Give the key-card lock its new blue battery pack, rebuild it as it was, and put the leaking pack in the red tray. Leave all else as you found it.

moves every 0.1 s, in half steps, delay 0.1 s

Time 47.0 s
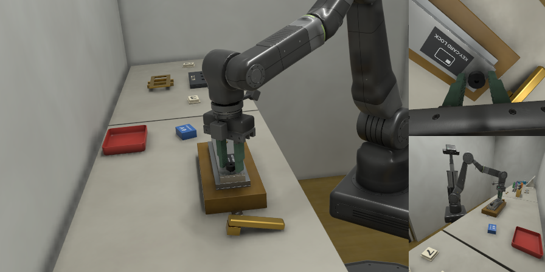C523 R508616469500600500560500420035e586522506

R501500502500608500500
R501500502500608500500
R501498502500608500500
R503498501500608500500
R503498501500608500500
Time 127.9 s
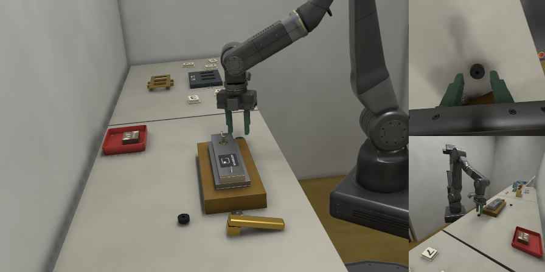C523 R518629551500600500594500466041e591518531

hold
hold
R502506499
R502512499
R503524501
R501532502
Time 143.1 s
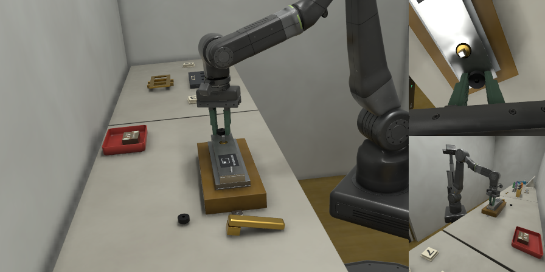C523 R505617523500600500412500548024e588519523

R501498502500594500500
R501498502500576500511
R501498502500544500500
R501498502500516500500
hold
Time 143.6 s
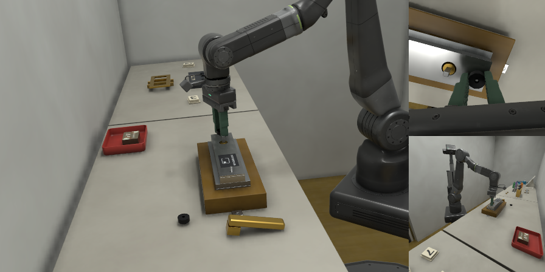C523 R505617523500600500461500592024e588519523

hold
hold
R503500501500494500500
R503500501500468500500
R503498501500438500500
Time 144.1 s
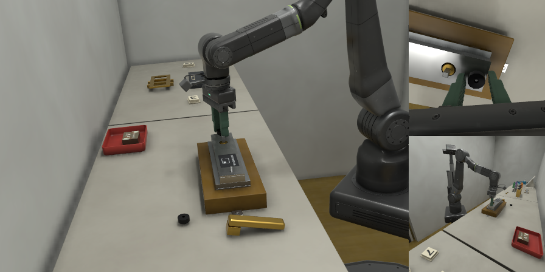C523 R505617523501600500457500590035e588519523

R503498501500414500500
R503498501498398501500
R501500502498392501500
R501500502500392500500
R501498502500392500500
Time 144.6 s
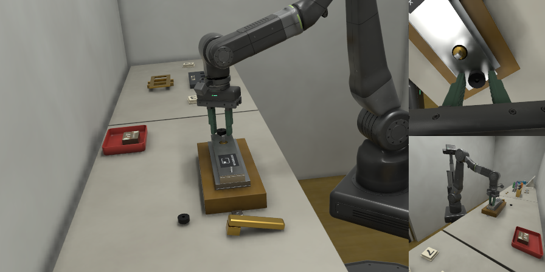C523 R505617523500600500403500523035e588519523

R503498501500392500500
R503498501500394500500
R500498500500394500500
R501498502500392500500
R503500501500392500500
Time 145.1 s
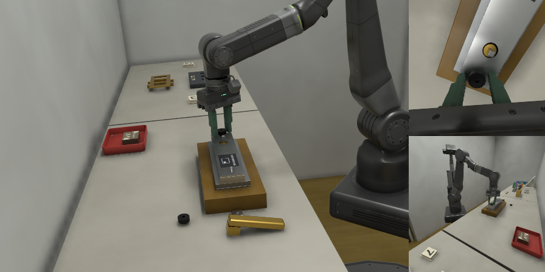C523 R504617523500600500429500429035e588519523

R503500501500392500500
R501498502500392500500
R501498502500392500500
R501498502500392500500
R503500501500394500500
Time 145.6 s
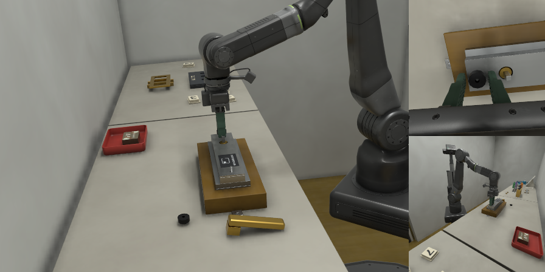C523 R505617523500600500525500403035e589519523

R503500501500394500500
R503498501500392500500
R501498502500392500500
R500498500500392500500
R502500499500392500500
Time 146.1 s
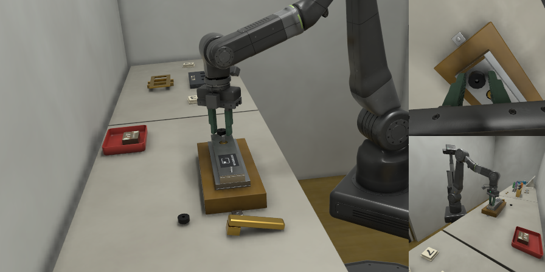C523 R505617523500600500596500470035e588519523

R503500501500392500500
R501498502500392500500
R501498502500394500500
R503500501500396500500
R503500501500406500500
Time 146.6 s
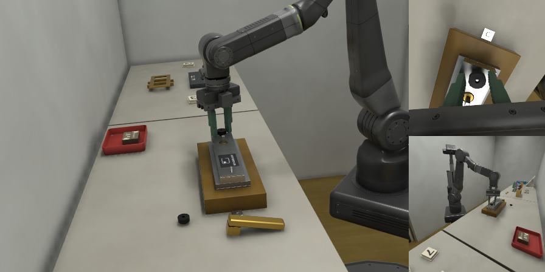C523 R505617523500600500575500566035e588519523

R501498502498422501500
R501498502498456501500
R503498501500486500500
hold
R501498502500500500465
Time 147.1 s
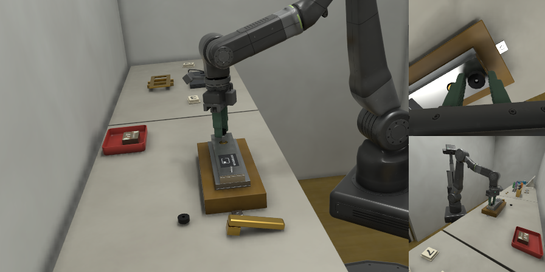C523 R505617523500600500537500593035e588519523

hold
hold
R502500499
hold
hold
